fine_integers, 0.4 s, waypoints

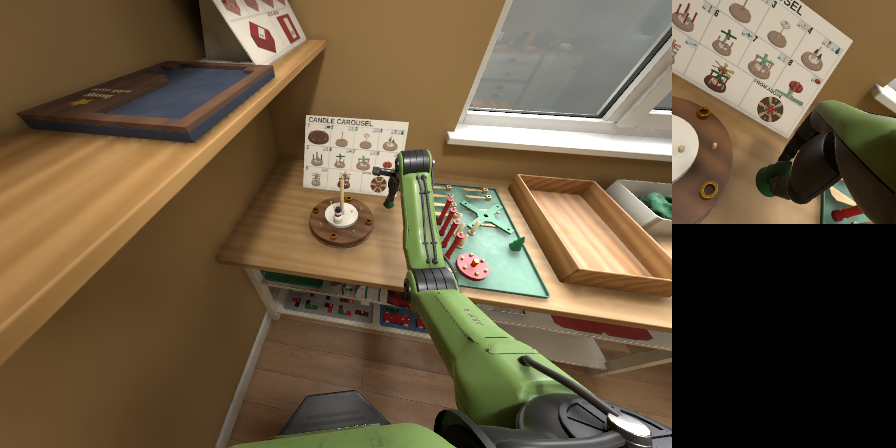R 684 -243 157, 4 4 -100, 95 -30 2, 7, tips 15 31 124, 15 62 126, 6 43 69, -10 41 61. Base. Camera 129 -8 642, 68 -6 -73, -9 -100 0
68378,-24251,15742,-25261,-18491,-804,687,1485,3090,12448,1524,6212,12570,617,4342,6926,-1010,4130,6098,0,0,0

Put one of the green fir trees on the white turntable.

71553,-15545,13914,-22826,-21351,-767,0,1514,3552,12348,1552,5795,12466,609,4331,6901,-1008,4133,6121,1,0,1
